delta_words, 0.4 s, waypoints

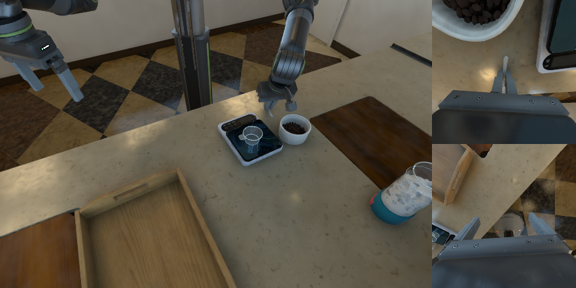R -370 295 413, 0 100 0, -94 0 35, 110. L 166 513 592, -5 94 34, -99 0 -15, 6. Camera 528, -2 77 64, 100 3 0

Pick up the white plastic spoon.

R right 0 L right 6 up 39 near 11 ccw 3 tipright 1 close 6
